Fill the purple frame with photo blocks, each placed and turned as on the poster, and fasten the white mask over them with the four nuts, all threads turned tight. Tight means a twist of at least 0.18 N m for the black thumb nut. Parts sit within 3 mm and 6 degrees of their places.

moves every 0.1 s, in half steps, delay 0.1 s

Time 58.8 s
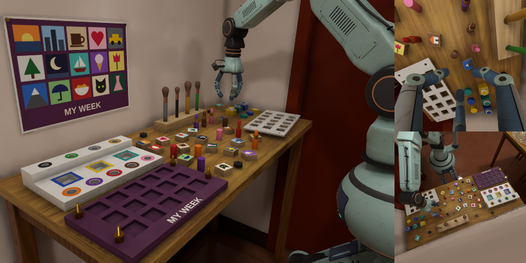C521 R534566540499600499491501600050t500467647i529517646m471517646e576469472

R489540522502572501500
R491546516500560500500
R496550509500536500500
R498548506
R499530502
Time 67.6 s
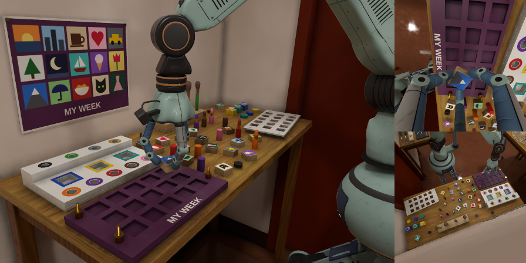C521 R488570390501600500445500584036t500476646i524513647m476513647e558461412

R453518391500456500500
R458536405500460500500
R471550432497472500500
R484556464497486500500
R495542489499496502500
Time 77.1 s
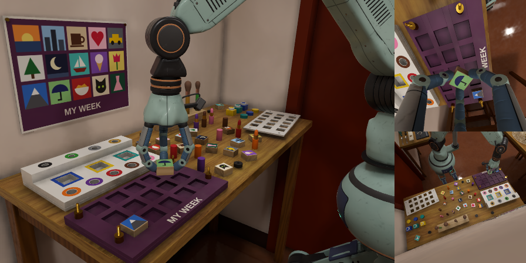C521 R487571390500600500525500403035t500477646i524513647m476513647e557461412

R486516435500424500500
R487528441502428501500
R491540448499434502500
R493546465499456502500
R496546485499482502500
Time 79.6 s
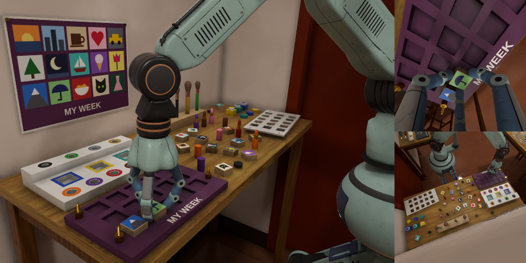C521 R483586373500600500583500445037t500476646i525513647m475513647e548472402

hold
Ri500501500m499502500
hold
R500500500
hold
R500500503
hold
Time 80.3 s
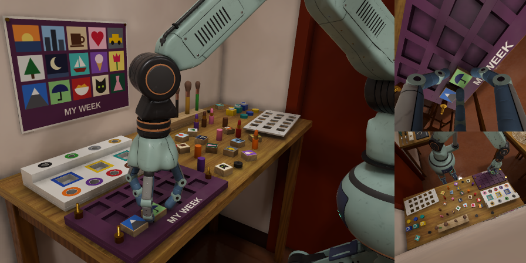C521 R483586373500600500583500445047t500469646i528515647m473516647e548472402

R502490501
R502474501
R512462514500502500500
R530458540500504500500
R549466565500510500500
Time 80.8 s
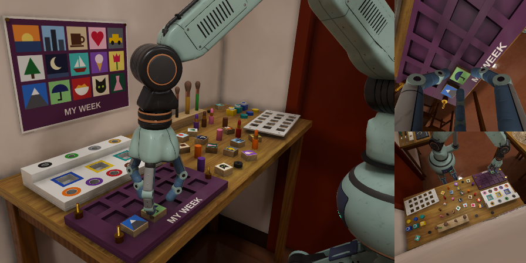C521 R484581375499600500583501444047t500469646i528515647m472516647e550469403

R563480583500514500500
R570492591501516498500
R572496595501518498500
R571498596501520498500
R572500595501522498500
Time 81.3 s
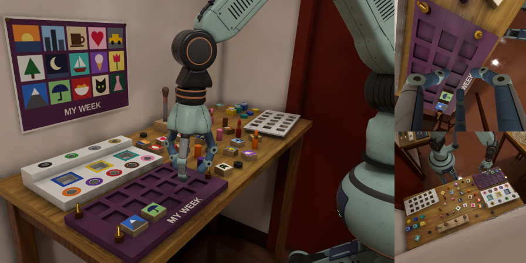C521 R501576398499600500575501434047t500469646i528515647m472516647e564456415

R572500595501522498500
R572500595501522498500
R572500595501522498500
R572500595501520498500
R571500596501520498500
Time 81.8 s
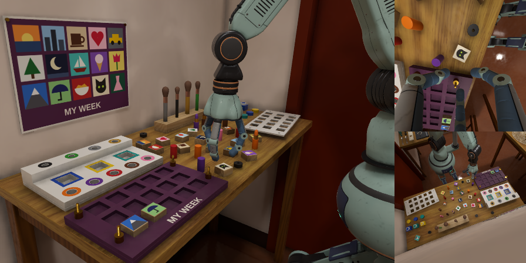C521 R521576424499600500559500420047t500469646i528515647m472516647e578448425

R571502596503520500500
R569504592503516500500
R563508586501514498500
R551516569501512498500
R533526546
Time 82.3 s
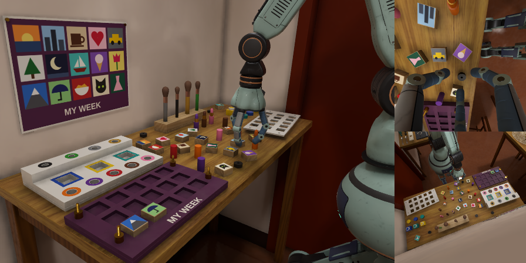C521 R539577449499600499545500411047t500469646i528515647m472516647e587444431

R517526525501502498500
R506514509501502498500
hold
hold
R500510497502502501500t500499500i501501500
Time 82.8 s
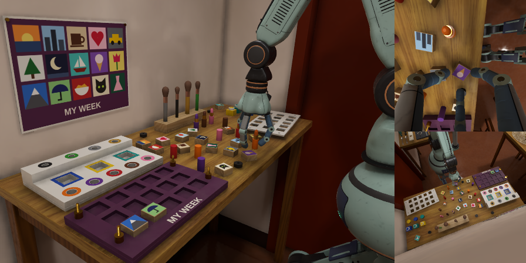C521 R544581456500600500542500409047t500469646i528515647m472516647e585446434

R498522496500506500500
R500530497500506500500
R500532500
R501528498500502500500
R500522500
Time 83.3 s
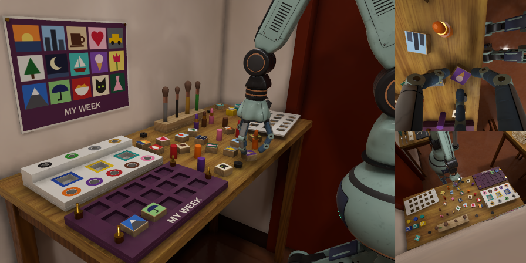C521 R544587455500600500539500408048t500468646i528516647m472516647e580448436

R500512500
hold
hold
Rt500506500i494497500m505497500
Rt500511500i490494500
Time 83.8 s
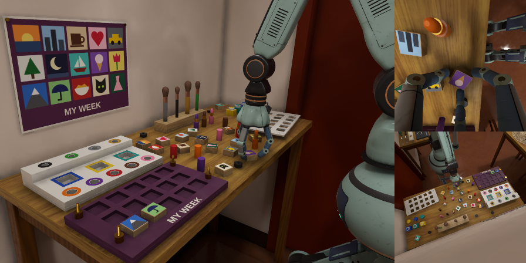C521 R544590455500600500538500408048t500468646i528516647m472516647e578450437

Ri495497499
Rt500505500i499499499m501500499
Rt500501499i495498498m505497498
Rt500502498i490495496m510495496
R500498500i490495497m509495497
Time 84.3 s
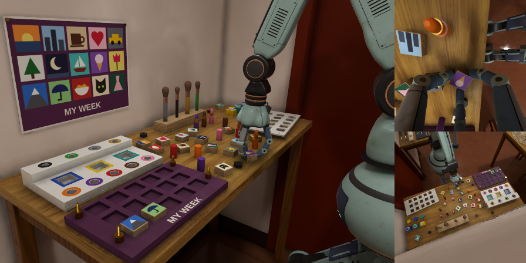C521 R544590455500600500538500408037t500477647i524514647m475514647e578450437

R500488500i491497497m509497497
R498474499t500503499m508498498
R489454492500502500500
R478440479500506500500
R455444457500518500500i492498498
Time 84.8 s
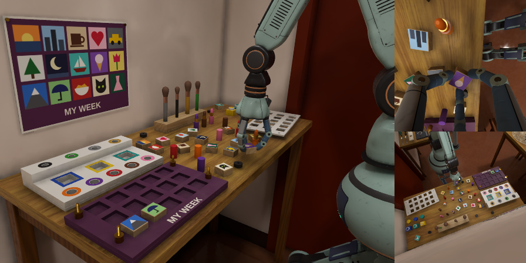C521 R542583454499600500537501407035t500477646i523512647m475513647e583447434

R430456436498532499500
R417476427498538499500
R415492423497542500500
R414498422499546502500
R414500422499548502500i491498497
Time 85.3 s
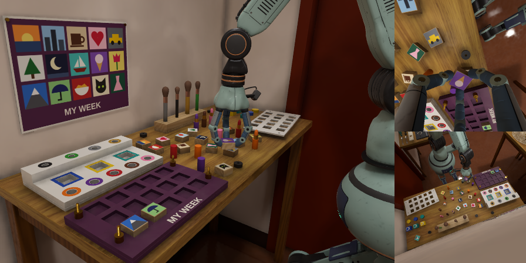C521 R523574436500600501505501400035t500477646i523512647m475513647e581446428

R414502422497548500500
R414502422497548500500
R415504423499546502500m509498497
R415508423498542503500
R422518430498536503500
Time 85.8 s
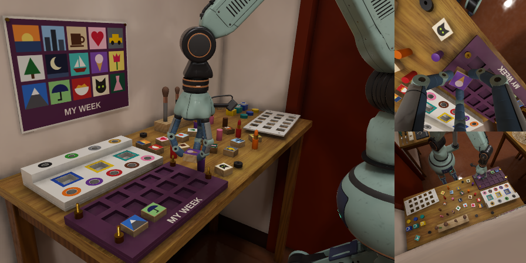C521 R499575414501600501461502408035t500477646i523513647m475513647e566454422

R434528442497530500500
R458538462497518500500
R481540481499508502500
R495526496
Rm509499497
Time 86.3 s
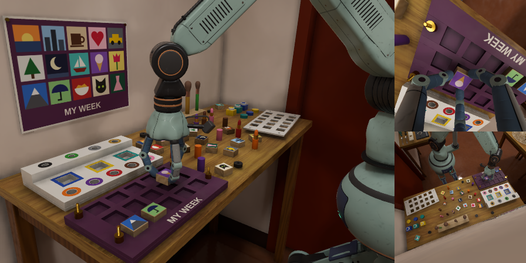C521 R487583402501600501445501417035t500477646i523513647m475513647e553465416

hold
hold
R500500500
R501502498500502500500
R502506497t500502499
R502510497
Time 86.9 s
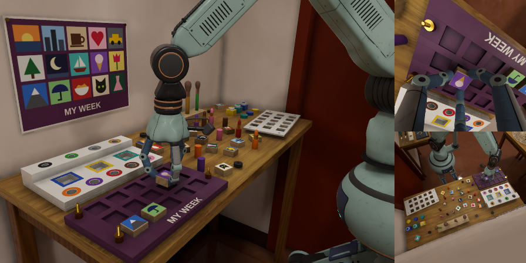C521 R487584402500600500444500417035t500477646i523513647m476514646e552465416

R501510498
R500510500
R500510500
R500506500t500501500
hold
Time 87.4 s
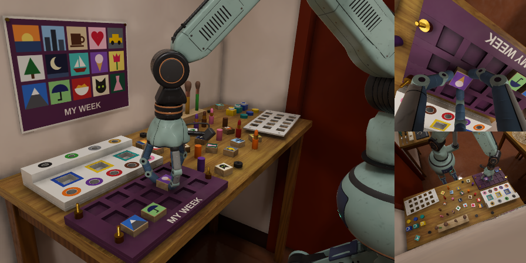C521 R488586402500600500444500417035t500477646i523513647m476514646e551467415

hold
Ri495499499m505499499
Rt500501500i499500500m500500501
Rt500498500i502501500m498501500
Rt500496500i504502500m497502500
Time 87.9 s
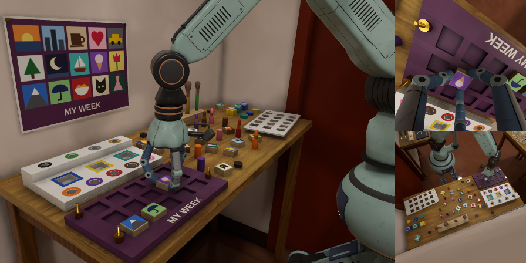C521 R488587402500600500444500417036t500477646i523513647m475514647e551467415

Rt500492500i505503499m496503499
hold
Ri502502500m499501500
Rt500498500
hold
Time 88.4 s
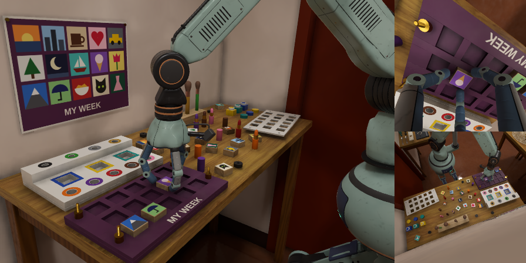C521 R488587402500600500444500417049t500468646i529516647m471516647e551467415

hold
R500492500
R500474500
R505460516500504500500
R512456544500514500500
R520464574500528500500
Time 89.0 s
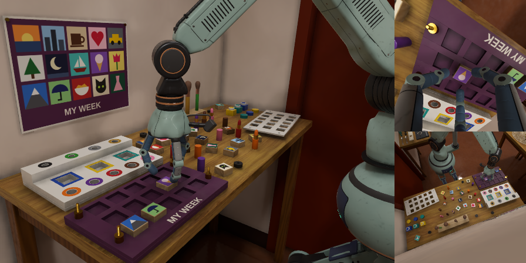C521 R488580405500600500442500419049t500468646i529516647m471516647e554464416

R525478598500542500500
R530490608500552500500
R530496611500556500500
R532498612501560498500
R532500612501562498500
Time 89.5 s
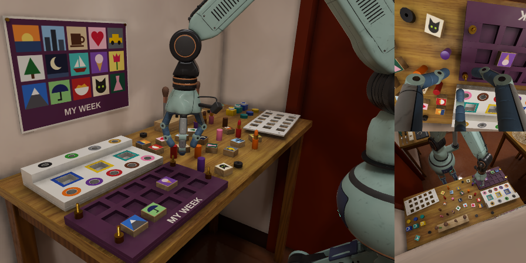C521 R495576432500600500412500452049t500468646i529516647m471516647e561458427

R530500611500562500500
R530500611500562500500
R530500611501560498500
R530500611501556498500
R528504607503552500500
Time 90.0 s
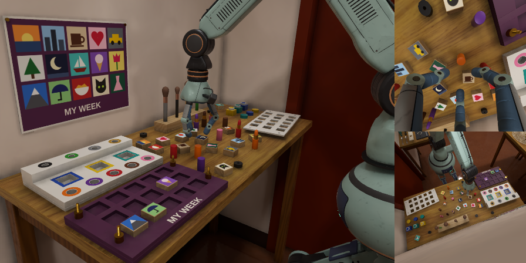C521 R503576463501600499400501509049t500468646i529516647m471516647e565458438

R527510599502544501500
R522518578500532500500
R513526549501520498500
R507524525503510500500
R504512508
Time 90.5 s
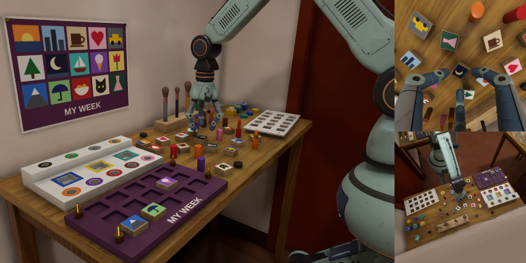C521 R508581484501600499409501541049t500468646i529516647m471516647e564462449

R502502501
R500500500500500500500
R498500499
R498506499
R497514498500502500500
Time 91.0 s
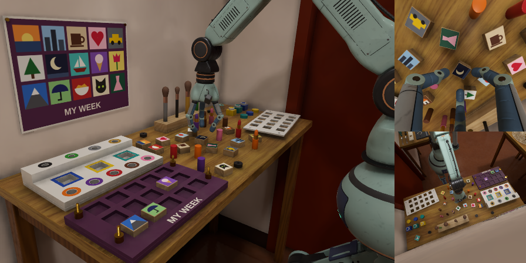C521 R508582485501600500409500541049t500468646i529516647m471516647e564463449

R497524498
R498532499
R500532497
R500526497
R500516500
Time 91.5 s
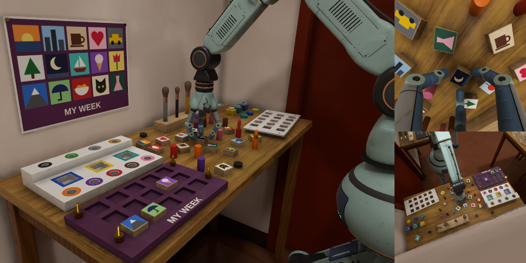C521 R508589484501600500409501542049t500468646i529516647m471516647e561466451

R500508500
hold
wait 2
Rt500510501i490494500m510494500
Rt500502500i495497499m504498499
Rt500503500m504498499
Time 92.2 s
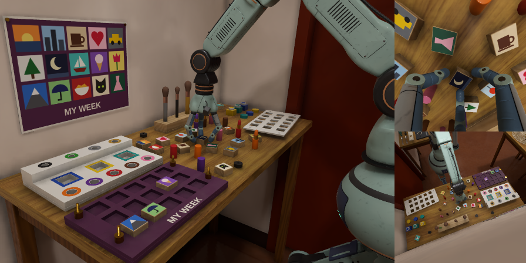C521 R508590484501600500409501542046t500469646i527516647m473516647e560467451

Rt500501499i497499499m502499499
Rt500506499i493497498m507497498
Rt500507499i491496498m509496498
Rt500505499
hold
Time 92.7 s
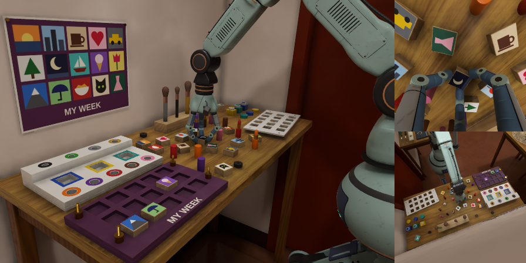C521 R508590484501600500409501542037t500475646i524513647m476513646e560467451

R500494500i492496497
R500482500
R498462496
R495436486500496500500
R487426461500476500500
